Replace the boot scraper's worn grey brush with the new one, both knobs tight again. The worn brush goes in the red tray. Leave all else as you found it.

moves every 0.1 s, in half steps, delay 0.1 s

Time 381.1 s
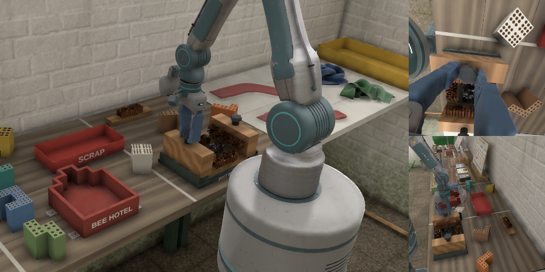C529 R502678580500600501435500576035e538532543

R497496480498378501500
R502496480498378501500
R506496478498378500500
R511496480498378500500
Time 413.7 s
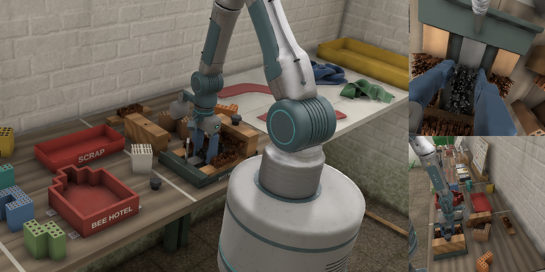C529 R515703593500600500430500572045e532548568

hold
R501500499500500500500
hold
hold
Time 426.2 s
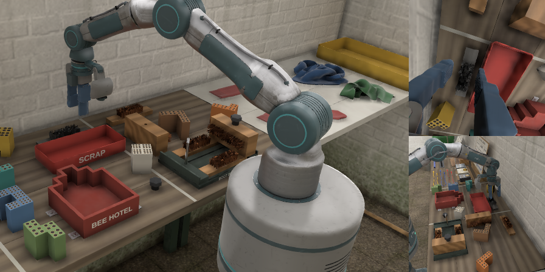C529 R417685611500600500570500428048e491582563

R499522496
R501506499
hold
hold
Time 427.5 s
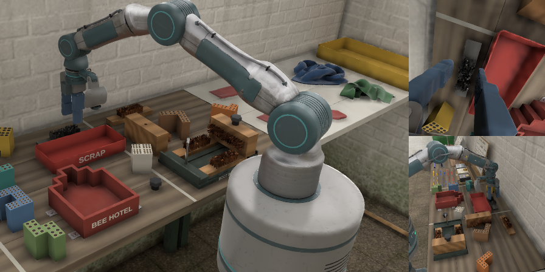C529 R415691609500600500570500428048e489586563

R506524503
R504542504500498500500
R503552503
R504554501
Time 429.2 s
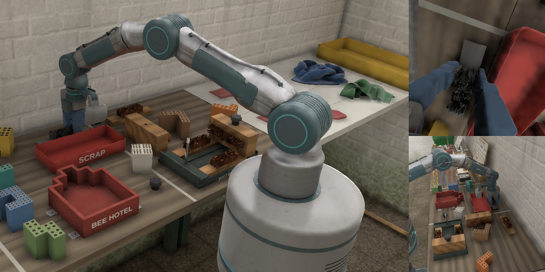C529 R415706611500600500571500429037e486596565

R506432497
R511416492
R530428470500502500500
R552456448
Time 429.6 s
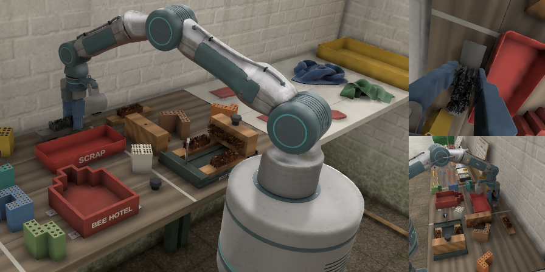C529 R415695610500600500571500429038e489588563

R567480432500502500500
R569496430499504499500
R556528443
R539556460
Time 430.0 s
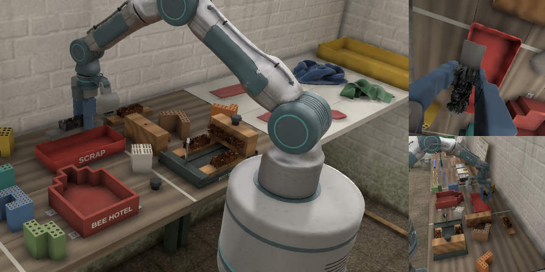C529 R427689597500600501569501428038e495569556

R521566481
R508558494
R503540500
R503524500
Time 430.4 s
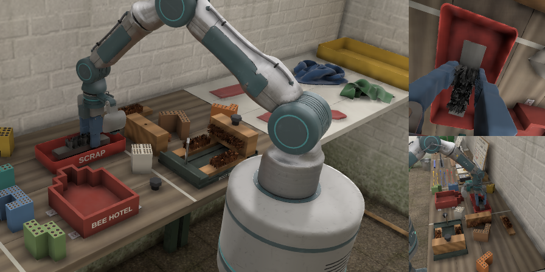C529 R432704592501600500569499427038e493574557

R503508500
R504506498
hold
hold
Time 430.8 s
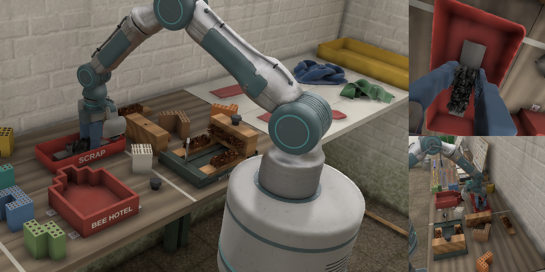C529 R432705592499600501569501427038e493574557

R504506498499500499514
hold
hold
hold
R506486497
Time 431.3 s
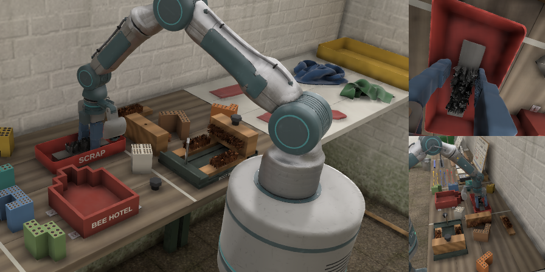C529 R432706592500600500569500427052e492575557

R510466493
R510442493
R506418497
R510408515
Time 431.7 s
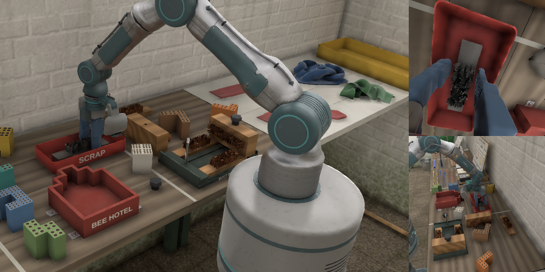C529 R433700591500600500569500427052e495570555

R520416540
R532442568
R539472587
R544492596
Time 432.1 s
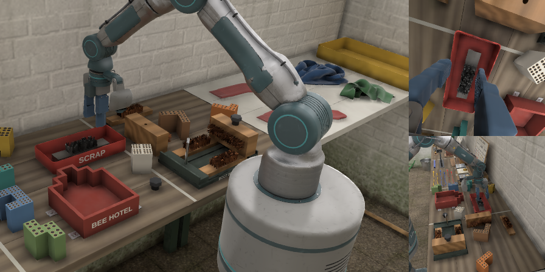C529 R436684599500600500569500427052e502562557

R544498596
R544498596
R544496596501498501500
R545496598
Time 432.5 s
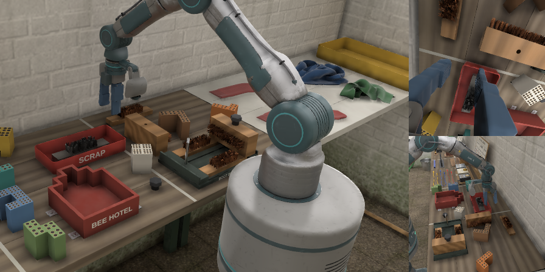C529 R445683620500600500569500427052e506566567

R545498598
R543498597
R541498595
R541504593
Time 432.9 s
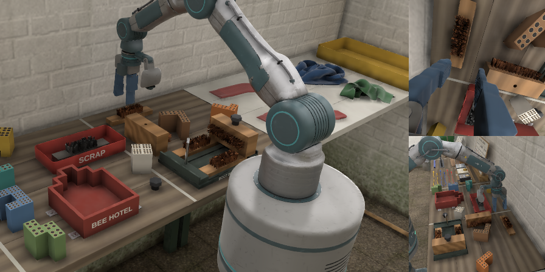C529 R454683641500600499569500428052e511572578

R538516587
R531528566
R516536535
R506528511
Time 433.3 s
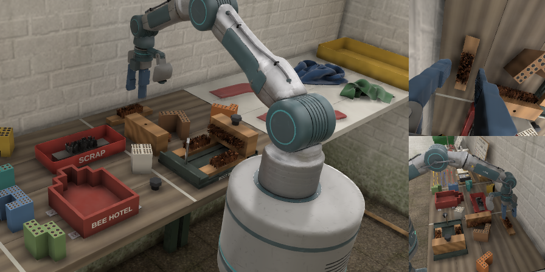C529 R463688660500600499569500428052e514585589

R500512500
R501502496
hold
hold
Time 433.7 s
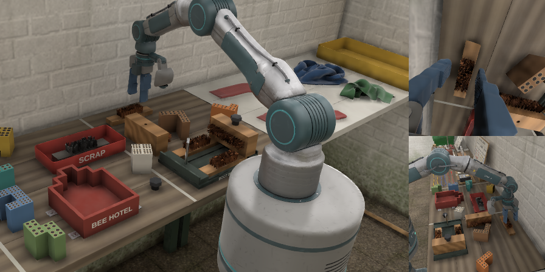C529 R463691661500600500569500428052e514586589

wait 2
R500496497
R499496496
R497496494
hold
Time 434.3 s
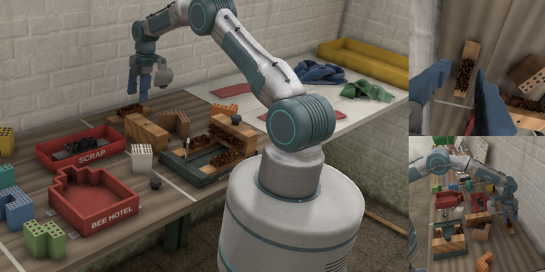C529 R463691661500600500569500428052e514586589

hold
hold
R500510497
R500524497
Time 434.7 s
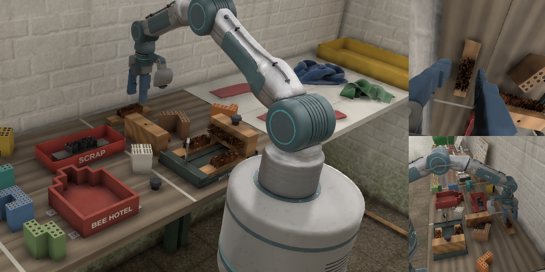C529 R462691660500600500569500428052e514586589

R499544496
R497556497
R500558497
R501548499
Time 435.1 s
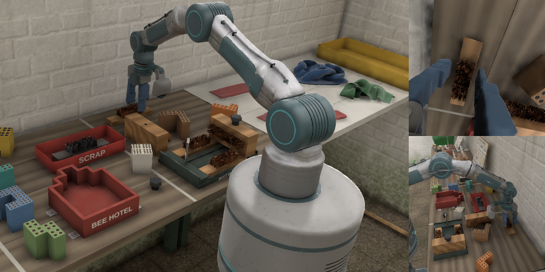C529 R462701660500600500569500428052e512592591

R499528501
R494512503
R494500503
hold
